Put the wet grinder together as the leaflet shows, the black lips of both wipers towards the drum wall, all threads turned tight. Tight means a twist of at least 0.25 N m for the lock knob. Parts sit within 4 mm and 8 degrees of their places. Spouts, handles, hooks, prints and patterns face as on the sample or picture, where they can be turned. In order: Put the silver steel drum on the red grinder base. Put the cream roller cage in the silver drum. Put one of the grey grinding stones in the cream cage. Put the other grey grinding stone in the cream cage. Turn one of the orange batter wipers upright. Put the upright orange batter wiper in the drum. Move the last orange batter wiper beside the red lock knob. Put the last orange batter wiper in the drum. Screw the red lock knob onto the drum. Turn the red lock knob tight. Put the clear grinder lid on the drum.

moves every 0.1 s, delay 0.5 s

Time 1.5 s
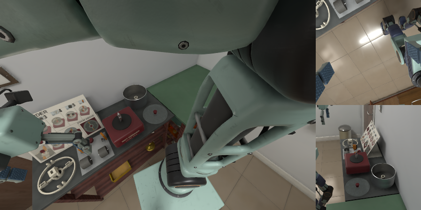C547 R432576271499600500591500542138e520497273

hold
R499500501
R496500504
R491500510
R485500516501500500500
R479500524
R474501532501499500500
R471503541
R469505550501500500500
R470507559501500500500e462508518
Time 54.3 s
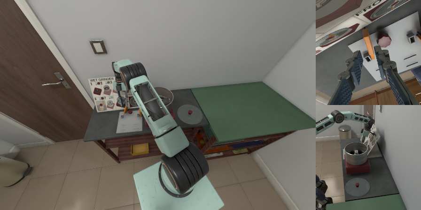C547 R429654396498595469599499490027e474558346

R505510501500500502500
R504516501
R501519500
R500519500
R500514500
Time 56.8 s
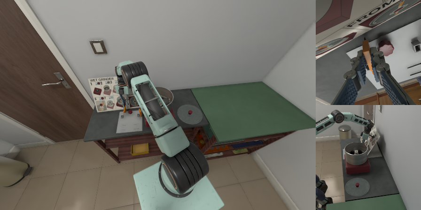C547 R431660395493596473599504490011e476554345

R498495495514500508500
R498496495514500507500
R498496494514499506500
R498496495515500505500
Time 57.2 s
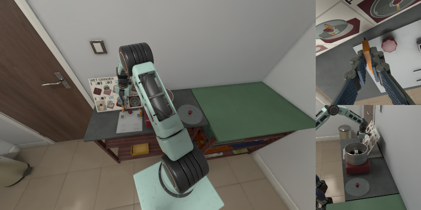C547 R429655392481598492598519492011e481536337

R498497495515500505500
R498497494515500504500
R498498494515501503500
R497498493516501502500
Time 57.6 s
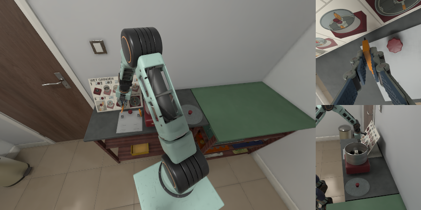C547 R428653390469594512595531498011e487525330

R497498494516501501500
R498498494516501499500
R498498494516502498500
R498499494516503497500
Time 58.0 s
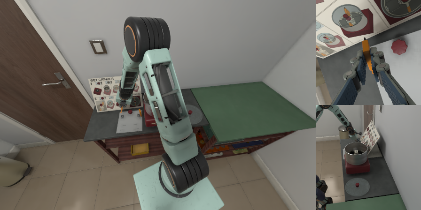C547 R428651387462586533592538506011e491520326

R498500494516503496500
R498500494516503494500
R498501494515504494500
R498501494515504494500
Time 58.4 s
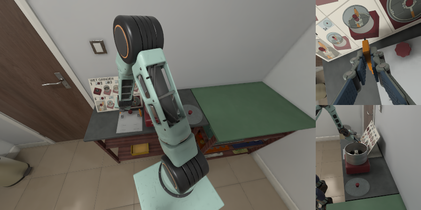C547 R427650384461575553592538514011e485519322

R498502494515504493500
R497502493514504492500
R498503493514505492500
R498504494514505492500
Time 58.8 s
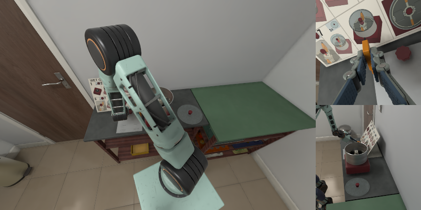C547 R426650381468562571594528518011e472523316

R498505494512504493500
R498506494509503495500
R499507495505502497500
hold
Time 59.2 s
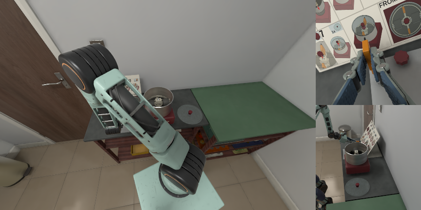C547 R425651378478548585598514517011e458531310

hold
R500500500500500500500
hold
hold
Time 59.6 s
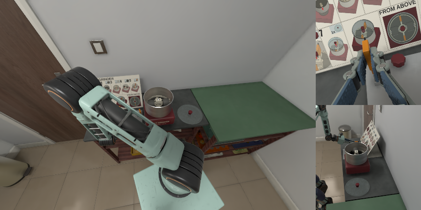C547 R425653375489533594599501512011e446543305

R500503498
R500506497
R499507498
R499508499
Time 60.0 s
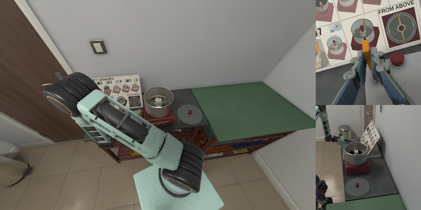C547 R425655374490532594599500511011e445545304

R500508499
R500508499
R500507500
R500506500
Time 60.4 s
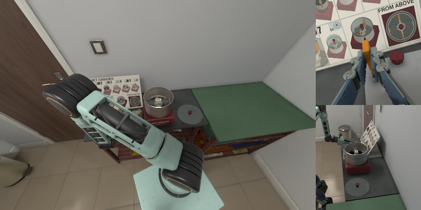C547 R425656374490531594599500511011e444546304

R500504500
hold
hold
hold
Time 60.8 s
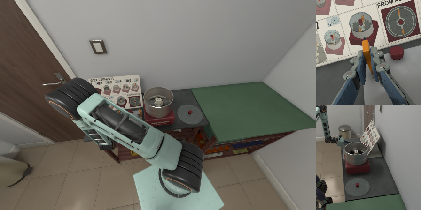C547 R425660373490531594599500511011e442550304

R500500500500500500529
hold
hold
hold
hold
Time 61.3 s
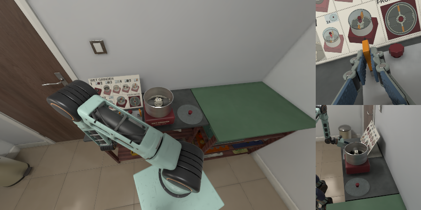C547 R425661373490532594599500511011e442551304

hold
R501498499
R502494496499499501500
R503491495497497503500
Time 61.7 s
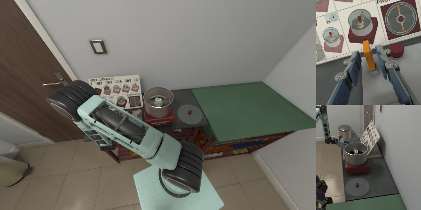C547 R425661373490532594599500511040e442551304

R504491496494495506500
R504492497492494508500
R503493497490493509500
R502494498490493509500
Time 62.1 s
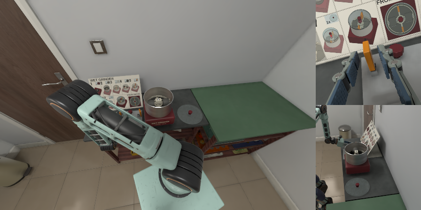C547 R425661373490532594599500511040e442551304

R502494500490493509500
R502494500490493509500
R502494500489493508500
R501494500488493507500
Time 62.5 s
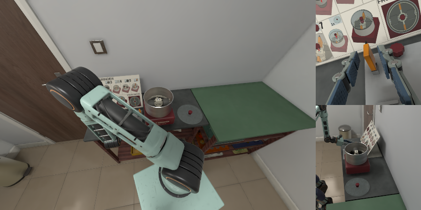C547 R426657371479539590598511518040e447542306

R501495501488494506500
R501495501487495504500
R500495502485495502500
R500495502485495500500
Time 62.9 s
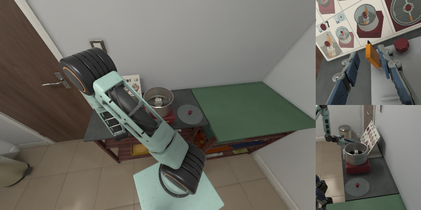C547 R427654371463549579593528526040e458533312

R500496502485496497500
R500496503486498495500
R500497503486499493500
R499498503486499492500
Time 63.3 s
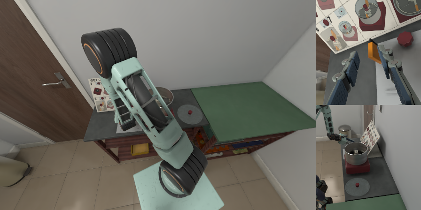C547 R427651371453559565588540527040e471524316

R499498503487499491500
R499499502488499490500
R499499503488499490500
R499500503488500490500
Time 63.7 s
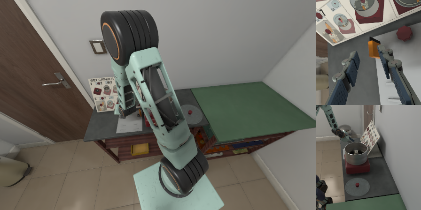C547 R427649373454574549589541522040e484516316

R499500503489500489500
R497500502489500488500
R497501503489500488500
R497502503490500488500e485517513
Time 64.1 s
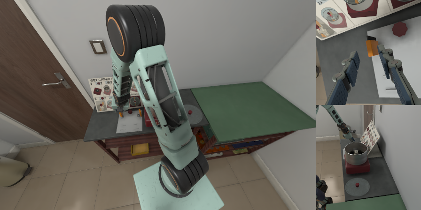C547 R426648374465588532594531517040e487514316

R497503503490500488500
R497502503491500490500
R497502503494500493500
R499502502497500496500
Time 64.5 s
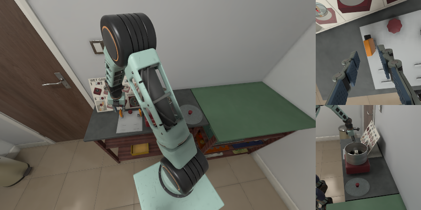C547 R425648376481597516598517513040e483518318

R500501500499500498500
R500500500
hold
hold
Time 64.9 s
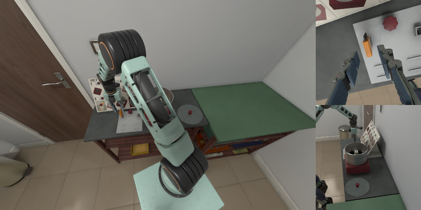C547 R424649377497600502599502512040e476526323

R500505500
R499510500499501500500
R499517501
R499521501
R500518500
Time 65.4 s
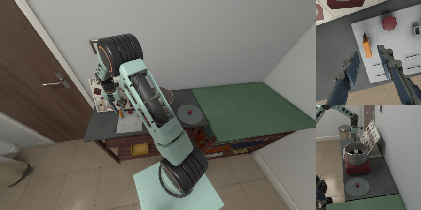C547 R424650377500600501599500511040e474528325

R500512499
R500506500
hold
R500500500
